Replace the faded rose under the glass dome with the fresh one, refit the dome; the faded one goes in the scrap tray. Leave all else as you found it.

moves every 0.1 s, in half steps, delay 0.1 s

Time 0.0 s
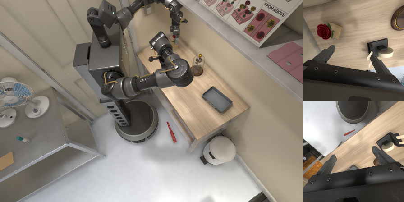C562 R502714410500600500490500600110e518638352 L529739521500600500510500400110e481659556

hold
B500500498
B499500492
B498500483
B497500474
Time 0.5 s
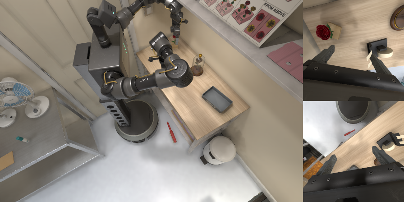C562 R502714410500600500491500600110e517638351 L529739521500600500509500400110e482659556

R498500496 L501498496 B496500466
B495500458
R500500497 B495500450
B494500443
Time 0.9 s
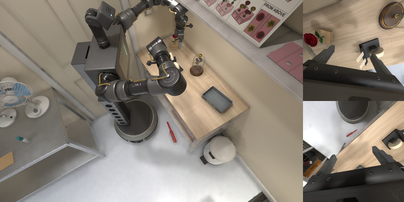C562 R498714399500600500502500600110e508638341 L538739506500600500498500400110e493659548

L500500497 B493500436
B492501431
R497498497 B492501426
B491501421
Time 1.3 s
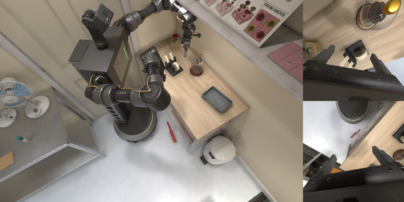C562 R489715382500600500520500598110e490639324 L548739480500600500480500402110e511659530

B491501418
B491501416
L500500500 B491501413
B490501412
